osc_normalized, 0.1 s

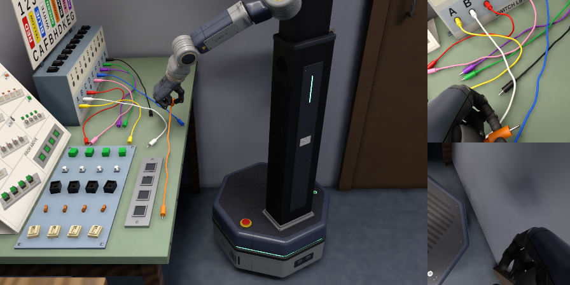R 71 -241 694, -50 0 -87, 87 0 -50, 9, tips 18 30 107, 18 65 108, 6 43 74, -10 40 66, -21 39 60. L 16 409 841, 8 -31 -95, -52 -82 23, 1, tips 18 -34 106, 19 -56 108, 6 -45 63, -10 -41 57, -22 -42 51. Base. Camera -1093 826 1531, 73 -37 -58, -47 -88 -4

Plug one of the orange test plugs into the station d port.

[0.000, 0.000, 0.000, 0.000, 0.000, 0.000, 0.81, 0.000, 0.000, 0.000, 0.000, 0.000, 0.000, 0.000, 0.000, 0.000, 0.000, 0.000, 0.000, 0.000, 0.000, 0.000, 0.142, -0.047, 0.065, -0.071, 0.056, -0.009, 1.00, 0.000, -0.013, -0.006, 0.002, 0.007, -0.007, 0.000, 0.000, 0.000, 0.000, 0.000, 0.000, 0.000, 0.000, 0.000, 0.000, 0.000, 0.000]
